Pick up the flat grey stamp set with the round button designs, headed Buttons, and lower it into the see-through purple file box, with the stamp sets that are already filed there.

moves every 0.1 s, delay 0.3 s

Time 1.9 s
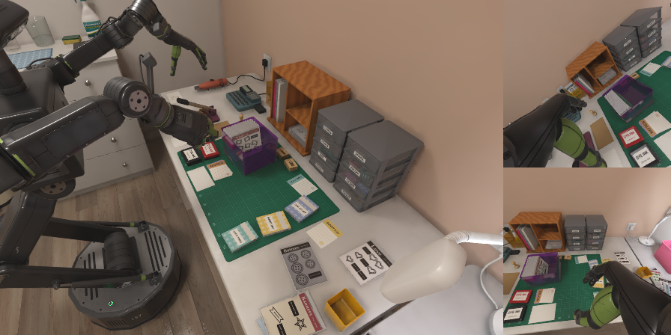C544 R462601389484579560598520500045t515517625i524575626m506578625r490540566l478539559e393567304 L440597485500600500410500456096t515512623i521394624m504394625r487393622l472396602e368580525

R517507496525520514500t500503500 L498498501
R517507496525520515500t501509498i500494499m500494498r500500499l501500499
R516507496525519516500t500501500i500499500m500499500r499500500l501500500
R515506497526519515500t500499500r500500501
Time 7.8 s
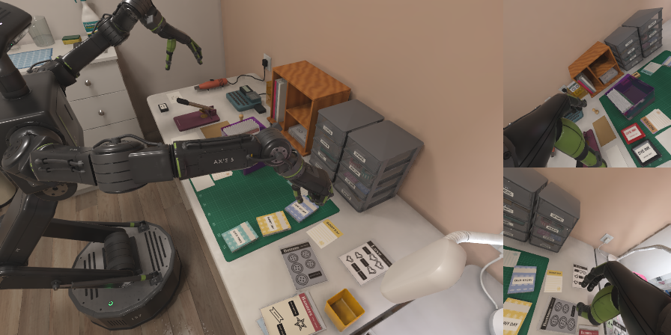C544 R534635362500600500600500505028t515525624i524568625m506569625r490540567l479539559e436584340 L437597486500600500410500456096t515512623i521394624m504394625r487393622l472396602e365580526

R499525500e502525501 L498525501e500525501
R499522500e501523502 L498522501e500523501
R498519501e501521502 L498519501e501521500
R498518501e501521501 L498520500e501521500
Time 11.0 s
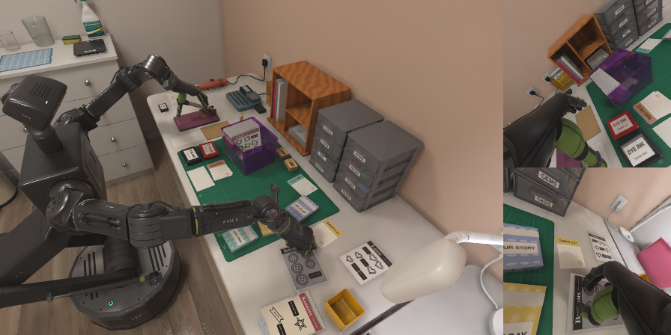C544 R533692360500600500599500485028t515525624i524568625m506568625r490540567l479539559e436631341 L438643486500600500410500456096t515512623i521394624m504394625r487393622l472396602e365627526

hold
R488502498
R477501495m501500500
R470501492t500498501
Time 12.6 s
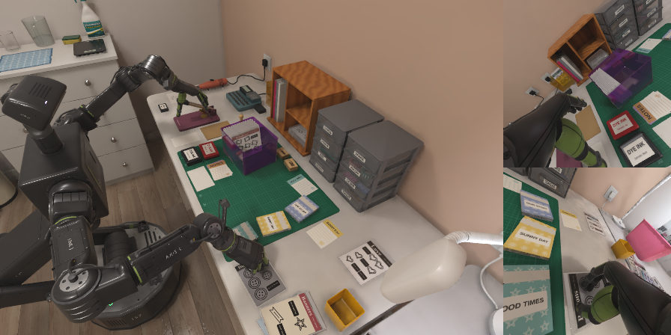C544 R492692346501600500599499485030t514524625i524568625m507568625r490540567l479539559e407645302 L437643486500600500410499456096t515512623i521394624m504394625r487393622l472396602e366627525

R474501491
R484502494
R494502498t500499500
R498502500
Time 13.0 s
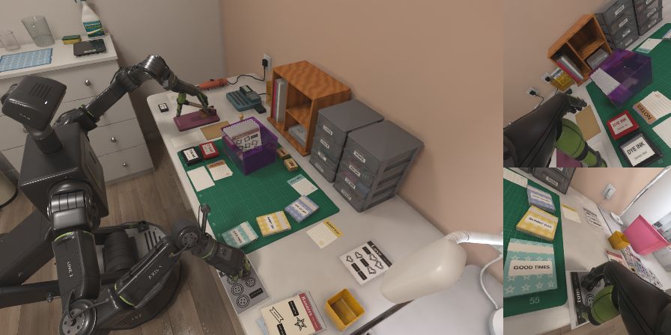C544 R480692342501600501599499485029t514524624i524568625m507568625r490540567l479539559e400672301 L437643486500600500410500456096t515512623i521394624m504394625r487393622l472396602e365627526

hold
R498502499t499497501
R492501497
R487501495m499501500
R490501495
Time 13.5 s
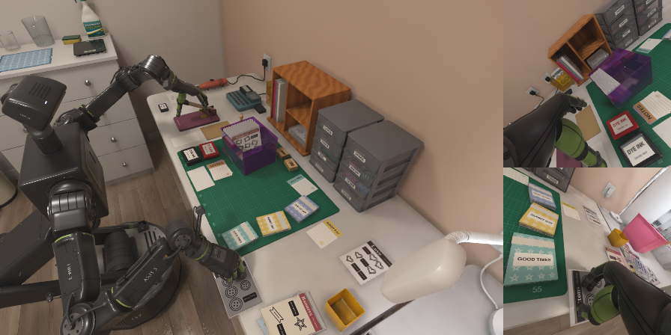C544 R479692342501600500599499485027t515526624i524568625m507568625r490540567l479539559e399673301 L437643486500600500410500456096t515512623i521394624m504394625r487393622l472396602e366627525

Rt499497501
hold
Ri500501500
R499500500t499495500i500503500m500502500
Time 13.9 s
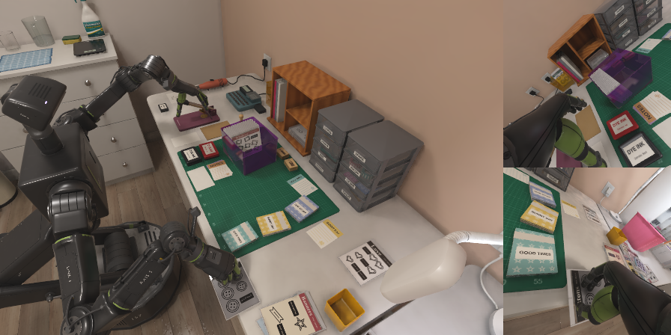C544 R475692340501600500599499485028t515525625i524568625m506569625r490540567l479539559e397677301 L437643486500600500410500456096t515512623i521394624m504394625r487393622l472396602e366627525

R499493499500500500500i500504500
R500485498501499498500
R501483493502497495500t500501500i500501500
R502487487503495492500i500499500
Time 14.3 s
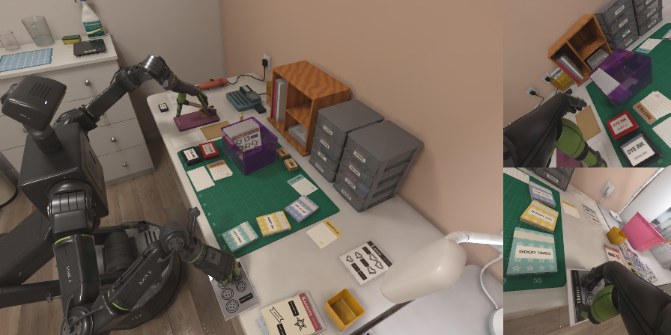C544 R475692340500600500599500485032t515522625i524569625m506570625r490540567l479539559e397677301 L437643486500600500410500456096t515512623i521394624m504394625r487393622l472396602e366627525

R504492481505493489500t501503499
R505496477506491487500
R505498476506491485500
R505498475506491484500
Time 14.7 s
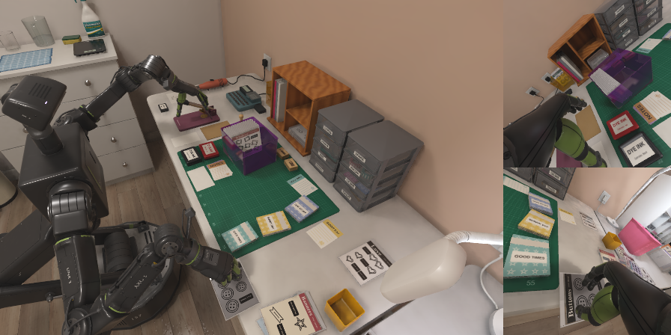C544 R477686336510599505599491490034t515522625i524571625m506571625r490540567l479539559e394685303 L437643486500600500410500456096t515512623i521394624m504394625r487393622l472396602e366627526

R504499475506491484500
R504499475506491485500
R502500477506491485500
R499501479506491484500
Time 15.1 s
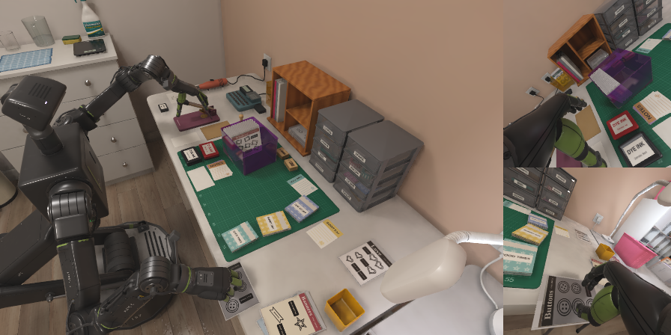C544 R480685325530594517595470502032t515524624i524570625m506571625r490540567l479539559e387698308 L437643486500600500410500456096t515512623i521394624m504394625r487393622l472396602e365627526

R494502483506491484500
R489503486506491485500
R487504488506491485500
R486504489506491485500
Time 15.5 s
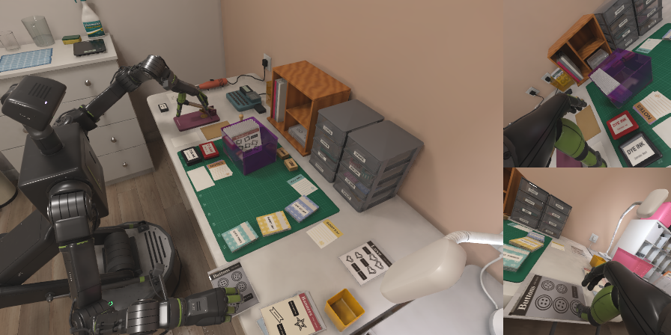C544 R481685316547583531584448511032t515524624i524570625m506571625r490540567l479539559e383707314 L437643486500600500410500456096t515512623i521394624m504394625r487393622l472396602e365627526

R486504490507491485500
R487505490507491485500
R488506490506490485500
R489506491506490485500
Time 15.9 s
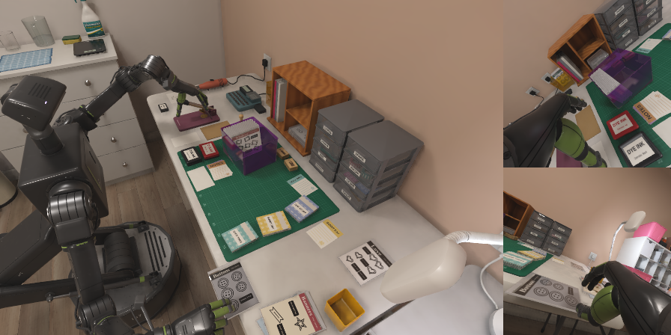C544 R476686311559566546568429515032t515524624i524570625m506571625r490540567l479539559e383713321 L437643486500600500410500456096t515512623i521394624m504394625r487393622l472396602e365627526

R492508494506491485500
R495511496506491485500
R498513498506490485500
R500513499506490486500
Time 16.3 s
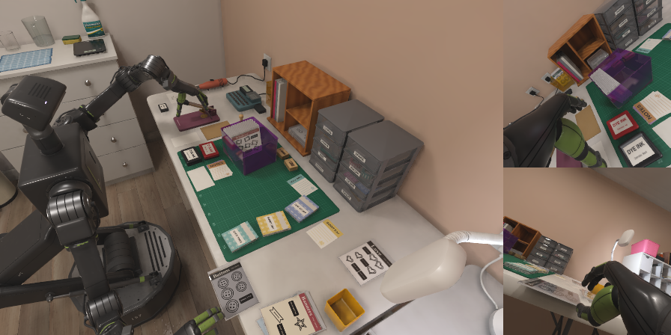C544 R471688307565546560547413516032t515524624i524570625m506571625r490540567l479539559e387714325 L437643486500600500410500456096t515512623i521394624m504394625r487393622l472396602e365627526

R503512502506491487500
R506509505505492488500
R511506510504494489500
R516503514503495491500
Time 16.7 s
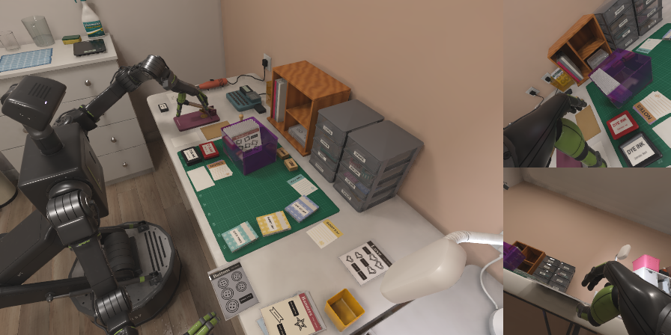C544 R471694306563525573524404512032t515524624i524570625m506571625r490540567l479539559e395711325 L437643486500600500410500456096t515512623i521394624m504394625r487393622l472396602e365627526

R519502516503495493500
R518500516502496494500
R511499511501498496500
R503499504
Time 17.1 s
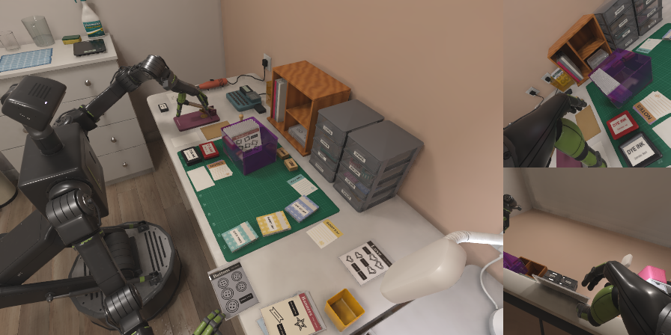C544 R476696311559510580508401507032t515524624i524570625m506571625r490540567l479539559e404706325 L437643486500600500410500456096t515512623i521394624m504394625r487393622l472396602e365627526

hold
hold
Rt500503500i500495500m500495500
hold
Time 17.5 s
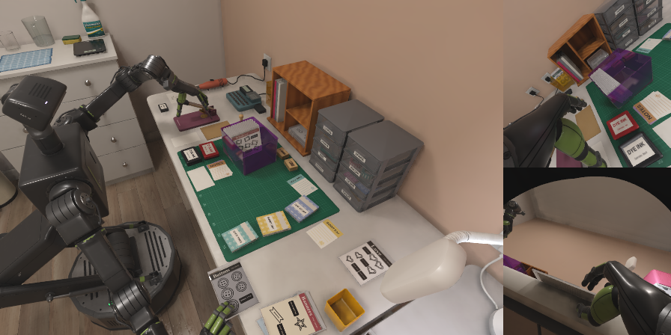C544 R480696315557506582503400505032t515524624i524570625m506571625r490540567l479539559e408704326 L437643486500600500410500456096t515512623i521394624m504394625r487393622l472396602e365627526

Rt500503500i500495500m500495500
Rt500503500i500495500m500495500
Rt500503500i500495500m500495500
Rt500503500i500495500m500495500
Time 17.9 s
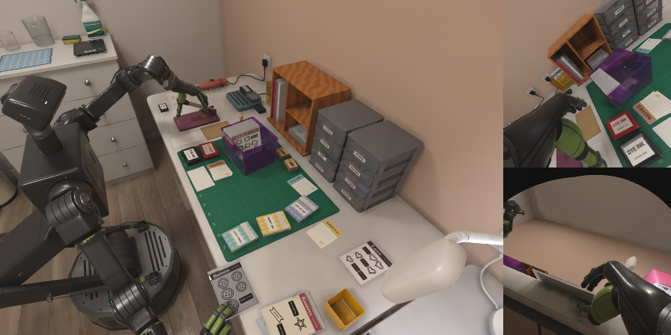C544 R480696315557506582503400505024t515526624i524565625m506566625r490540567l479539559e407704326 L437643486500600500410500456096t515512623i521394624m504394625r487393622l472396602e365627526

Rt500503500i500495500m500495500
Rt499503500i500495500m500495500
Rt499504500i500494500m500495500
Ri500494500m500495500
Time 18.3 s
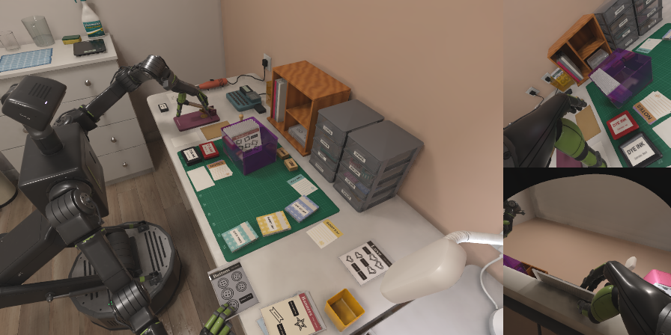C544 R480696315557506582503400505015t516530624i524559626m506559625r490540567l479539559e407704326 L437643486500600500410500456096t515512623i521394624m504394625r487393622l472396602e365627526

Rt500504501i500494500m500494500
Rt500504500
Rt500505500m500499499
Rt501509497i499495498m500495497r500500499
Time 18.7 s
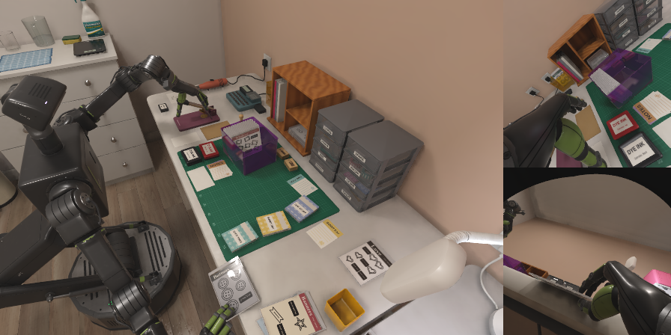C544 R480696315557506582503400505005t515534624i524552626m506554626r490540567l479539559e407704326 L437643486500600500410500456096t515512623i521394624m504394625r487393622l472396602e365627526

Rt503523490i496487494m499487492r500500497l500500498
Rt505535481i494481490m498480488
R499497501t505537479i494479489m498479487r500500497l501500497
R499486500i494479489m499480488r500500497
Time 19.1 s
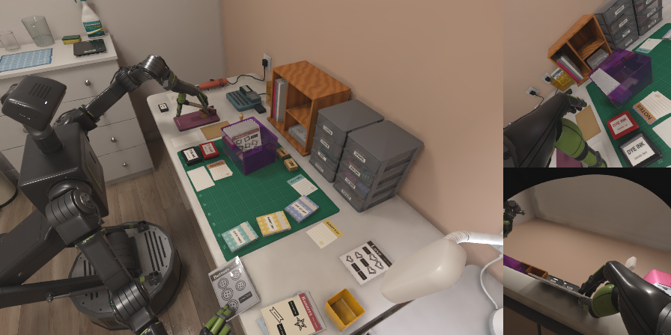C544 R480696315557506582503400505000t515537624i524550626m506553625r490540565l479539559e407704326 L437643486500600500410500456096t515512623i521394624m504394625r487393622l472396602e365627526

R499473500t505535480m498481488r500500497l501501498
R499466501r500500497l500500498
R499467501t505534481r500500497l500500498
R499479501
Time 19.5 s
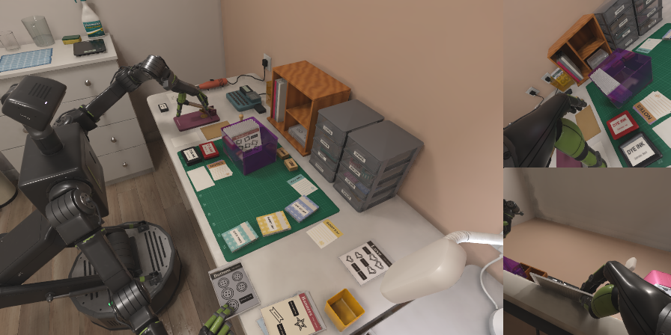C544 R480690315557506582503400505000t515539623i523550626m506551625r490540562l479540556e407705327 L437643486500600500410500456096t515512623i521394624m504394625r487393622l472396602e366627526

Ri493478488r500501497l500501498
hold
hold
Ri493479489m498480487r499501499l500501499
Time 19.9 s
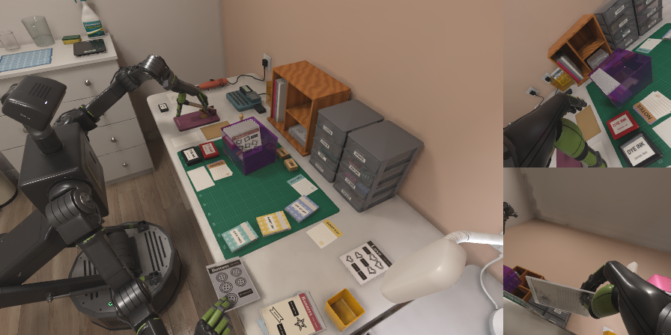C544 R480682315557506582503400505000t515540623i524550626m506551625r490540559l479540553e407706328 L437643486500600500410500456096t515512623i521394624m504394625r487393622l472396602e365627526

hold
hold
R500499501t505533482i493478488r500502499l500501499
hold
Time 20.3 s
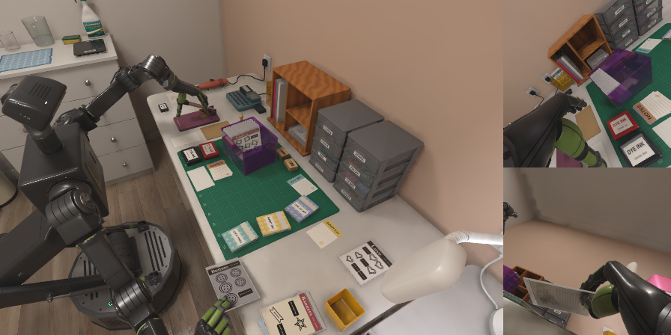C544 R480682315557506582503400505000t515540623i524550626m506551625r490541557l478541552e408706328 L437643486500600500410500456096t515512623i521394624m504394625r487393622l472396602e365627526

hold
R499498501
hold
R500490510498499499500
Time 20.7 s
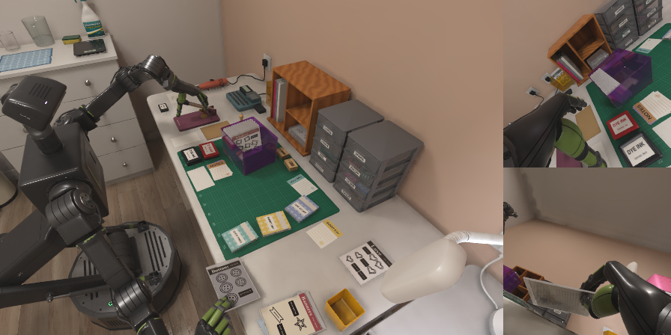C544 R480682315557506582503400505000t515540623i524550625m506552626r490543556l478542551e408706328 L437643486500600500410500456096t515512623i521394624m504394625r487393622l472396602e365627526

R501475526495499496500e501507511
R502465538492499494500e503508515
R502462543491498494500e506506515
R502463543491498494500
R502464543491498493500
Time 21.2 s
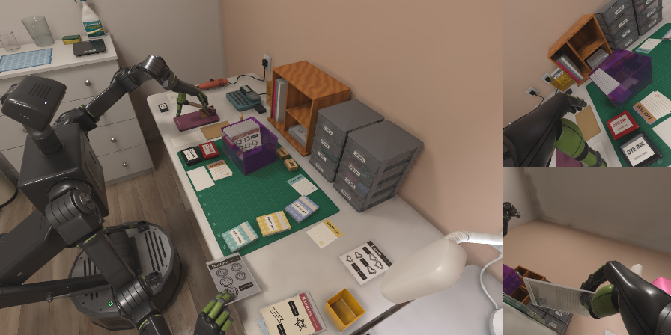C544 R481675322557508582499401511000t515540623i524550625m506552626r490543556l478542551e408708332 L437643486500600500410500456096t515512623i521394624m504394625r487393622l472396602e365627526

R502465544490498492500
R501467545490498493500
R501468546491498493500
R502469547490498492500
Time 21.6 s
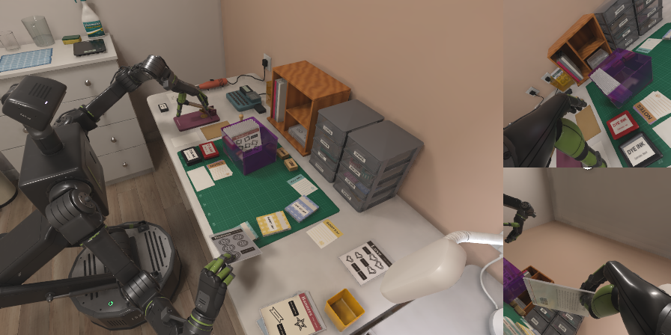C544 R482660341555515582489404525000t515540623i524550625m506551626r490543556l478542551e413708338 L437643486500600500410499456096t515512623i521394624m504394625r487393622l472396602e366627526

R502471547490499492500
R502472548490499493500
R502474549489498493500
R502476550489498492500
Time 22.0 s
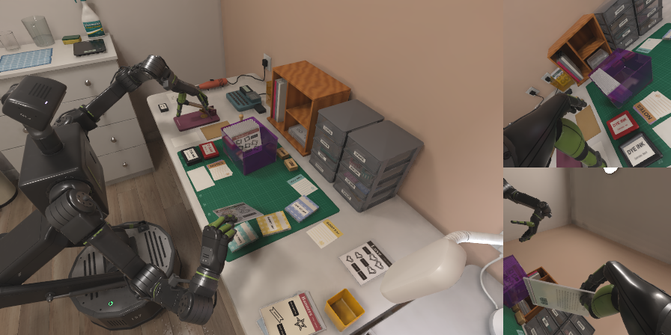C544 R483647362555522581478411540000t515540623i524550625m506552626r490543556l478542551e419704341 L438643486500600500410500456096t515512623i521394624m504394625r487393622l472396602e366627525

R502478551489498492500
R502479551489498492500
R502481551489498492500t504532483m498479486
R502483553489498492500
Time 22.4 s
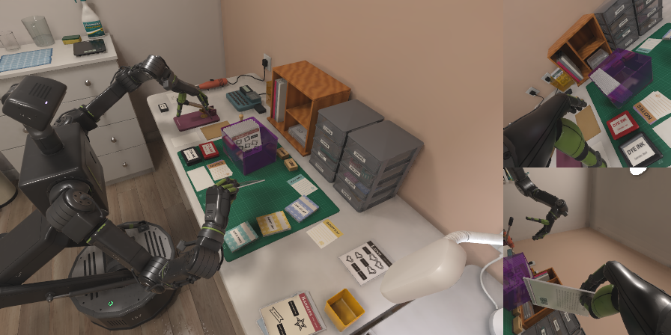C544 R485637384555530578468422553000t515540623i524550625m506552626r490543556l478542551e427697345 L438643486500600500410500456096t515512623i521394624m504394625r487393622l472396602e366627525

R502485554489498491500
R503488554488498491500
R503490554488498492500
R502491555488498492500
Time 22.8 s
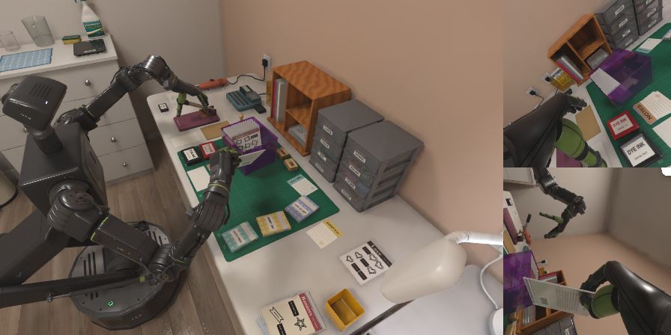C544 R486630406557536574457436564000t515540623i524550625m506551625r490543556l478542551e435687352 L438643486500600500410500456096t515512623i521394624m504394625r487393622l472396602e366627525

R502493555488498491500
R502494555488498491500
R503496555488498492500
R503498556488498492500
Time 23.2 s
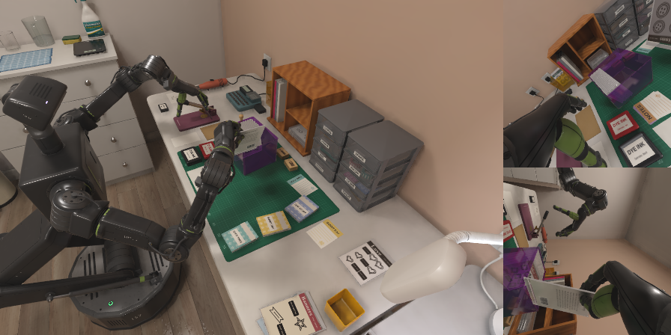C544 R488626430559542569448455573000t515540623i524550625m506551625r490543556l478542551e441675363 L438643486500600500410500456096t515512623i521394624m504394625r487393622l472396602e366627525

R502499555488498492500
R502499555488498491500
R501500543491498493500
R500500520496499497500
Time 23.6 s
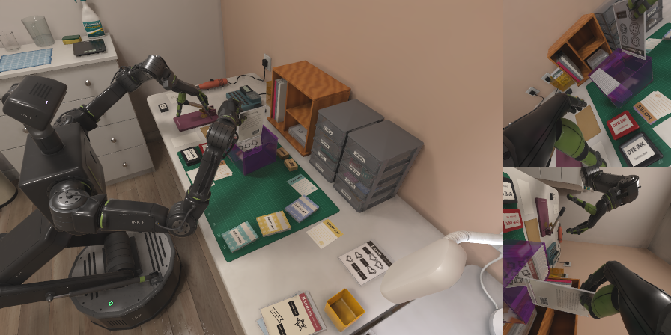C544 R490625454563547562441476577000t515540623i524550625m506551625r490543556l478542551e444663378 L438643486500600500410500456096t515512623i521394624m504394625r487393622l472396602e366627525

hold
hold
hold
hold
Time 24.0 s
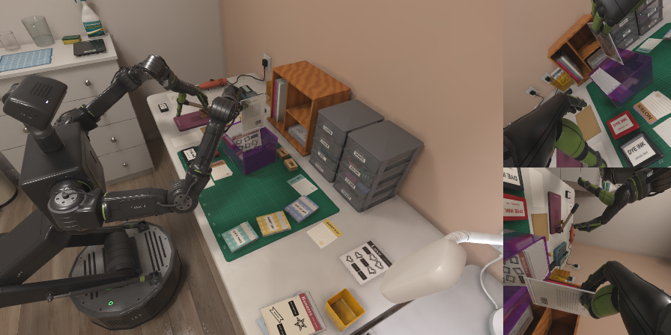C544 R490625468565548558438490578000t515540623i524550625m506551625r490543556l478542551e443657386 L437643487500600500410500456096t515512623i521394624m504394625r487393622l472396602e366627525

R499518502
R499538504500500499500
R500546505
R500544504
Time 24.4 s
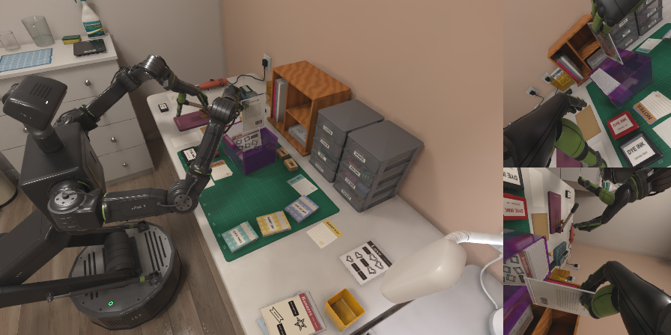C544 R490626468565548559438489578000t515540623i524550625m506551625r490543556l478542551e443660385 L437643487500600500410500456096t515512623i521394624m504394625r487393622l472396602e366627525

R499542504
R499539504500499499500
R499532503
R499525502
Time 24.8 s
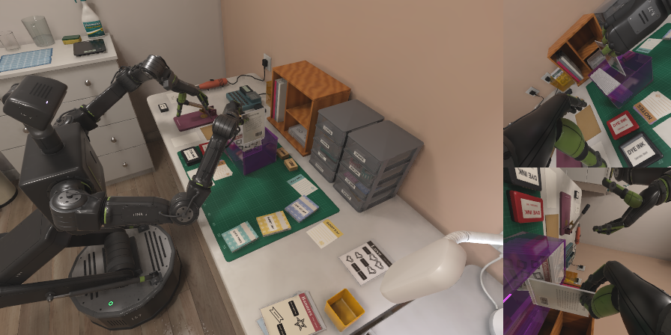C544 R490646470565548559438490578000t515540623i524550625m506551625r490543556l478542551e441675382 L437643487500600500410499456096t515512623i521394624m504394625r487393622l472396602e366627525

R499519501
R499515500
R498507500
Rt504531484i492477488m498479485
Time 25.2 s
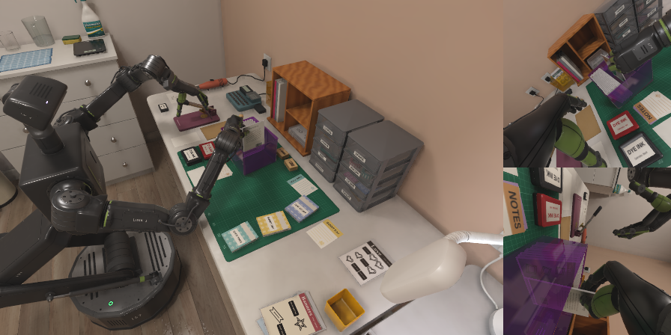C544 R490660472565547559437490577000t515540623i524550625m506551625r490543556l478542551e438683381 L437643487500600500410500456096t515512623i521394624m504394625r487393622l472396602e366627525

hold
hold
R500502500t502517494i496488495m499489494
Rt500501500i500501500m499500500
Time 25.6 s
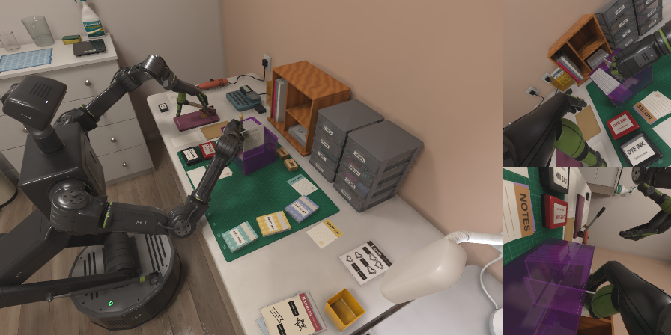C544 R490662472565547560437490577000t515539623i524550625m506551625r490543556l478542551e438684380 L437643487500600500410500456096t515512623i521394624m504394625r487393622l472396602e366627525

Rt500499500i500503500m500502500
Rt501497499i501508501m500504500
Rt501494499i500509499m500509499r500499502l500499501
Rt501493500i499509499m500509499r500497503l501498505
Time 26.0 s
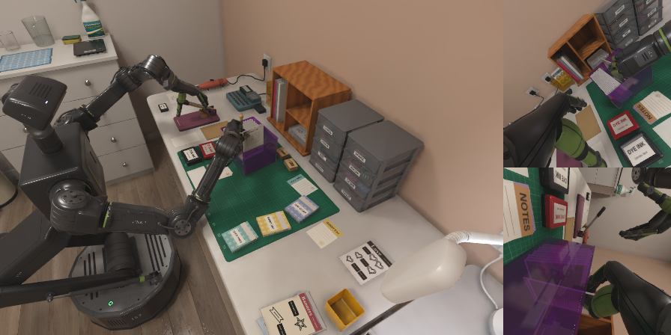C544 R490662472565547559437490577000t514537624i524551626m506552626r490543556l478542551e438684380 L437643487500600500410500456096t515512623i521394624m504394625r487393622l472396602e366627525

Rt500497501i499505500m500505500r500498506l500499503
Rt500501501r500499504l501498505
R498494501l500500503
R496486504i500499500m500499500r500500502
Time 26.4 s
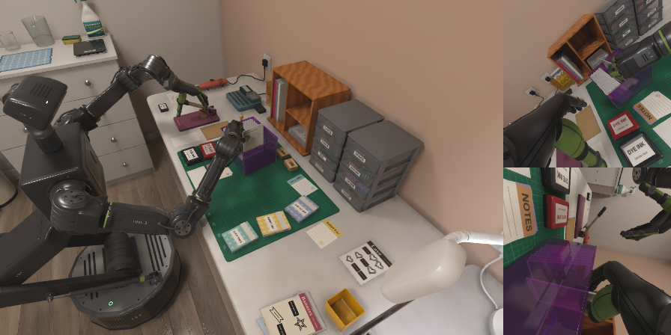C544 R490663472565547559437490577015t515531623i524560625m506562625r490541559l478541554e438684380 L437643487500600500410499456096t515512623i521394624m504394625r487393622l472396602e366627525

R495480506r500500502l500500502
R495478506r500500502
R494474503r500500502
R493470498r500500502
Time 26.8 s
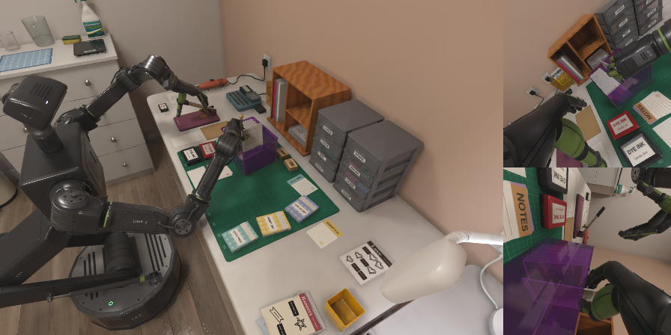C544 R489659473565547559437490577014t515533624i524561626m506561625r490540563l478540557e439681382 L437643486500600500410500456096t515512623i521394624m504394625r487393622l472396602e366627525

R491465491r500500502l501500501 L499499499
R488462485501500500500
R486459480l501499501
R485459477
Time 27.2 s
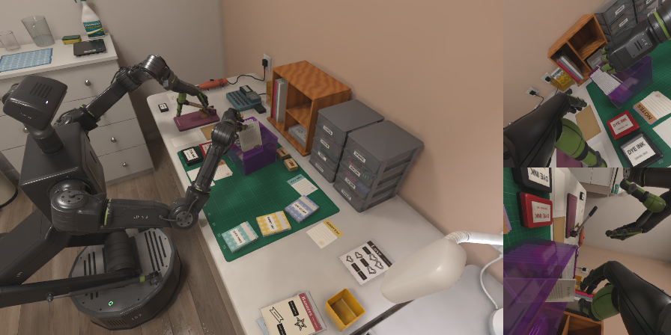C544 R487648474565547559437490577013t515533624i524561626m506561625r490540565l478540559e441674383 L437643487500600500410500456096t515512623i521394624m504394625r487393622l472396602e366627525

R487468482
R493484491
hold
hold
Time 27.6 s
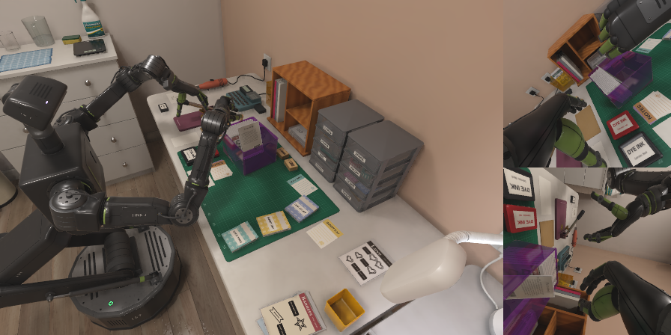C544 R481631465566547560437490577013t515533624i524561626m506561625r490540566l479539560e443666380 L437643486500600500410500456096t515512623i521394624m504394625r487393622l472396602e366627525

hold
hold
hold
hold
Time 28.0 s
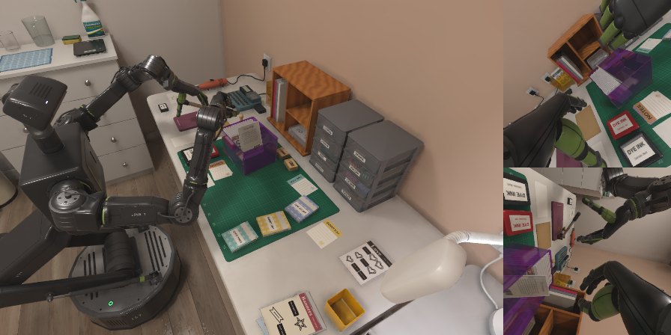C544 R481629464565547559437490577013t515533624i524561626m506561625r490540566l479539560e443665380 L438643486500600500410499456096t515512623i521394624m504394625r487393622l472396602e366627525

hold
hold
hold
hold
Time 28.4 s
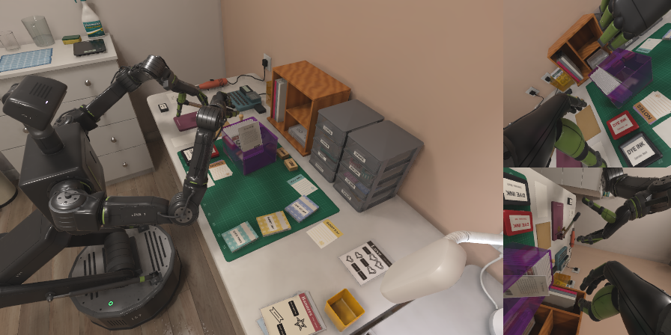C544 R480629464565547560437490577013t515533624i524561626m506561625r490540566l479539560e443665380 L437643486500600500410500456096t515512623i521394624m504394625r487393622l472396602e366627525

hold
hold
hold
hold
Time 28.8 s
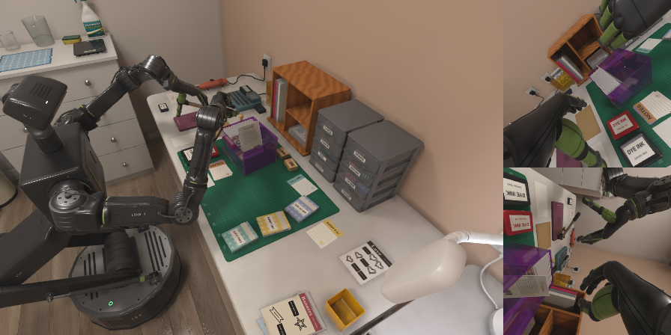C544 R481629464565547560437490577013t515533624i524561626m506561625r490540566l479539560e443665380 L437643486500600500410500456096t515512623i521394624m504394625r487393622l472396602e366627525

done
